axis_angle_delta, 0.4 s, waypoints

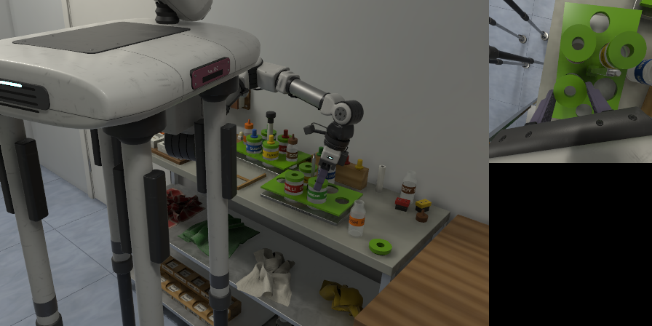R 476 -293 99, -5 25 -97, 99 17 0, 57. Base. Camera -710 -616 709, 82 39 -42, 44 -90 2

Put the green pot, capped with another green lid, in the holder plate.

position: 0.0 0.0 -0.6; rotation: -0.33 -0.02 -0.94 0.2; gripper: 4.7
base: 0.0 0.0 0.0
